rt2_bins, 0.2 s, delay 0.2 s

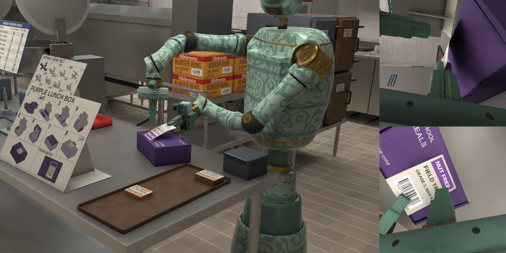R 571 -26 1044, 7 15 -99, 99 -11 6, 0. L 496 -19 1014, 83 52 -20, -22 -2 -97, 0. Base. Camera 1016 1577 1498, -34 -90 -28, -94 34 4

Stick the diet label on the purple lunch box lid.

0 129 133 114 116 128 128 254 126 128 121 128 128 128 255 128 128 128
